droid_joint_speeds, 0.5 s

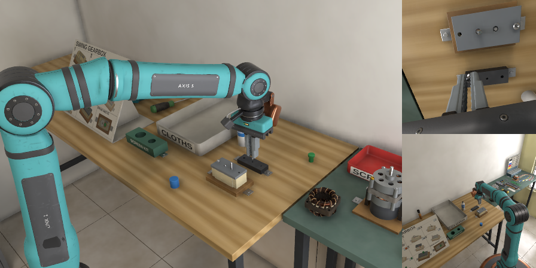R joints 21 0 105 0 75 -25, 614 -210 88, 0 0 -100, -7 100 0, 8. Camera -139 -850 762, 57 64 -52, 71 -70 -9

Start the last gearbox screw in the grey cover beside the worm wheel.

[0.04, -0.09, 0.07, 0.00, 0.01, -1.98, 1.00]
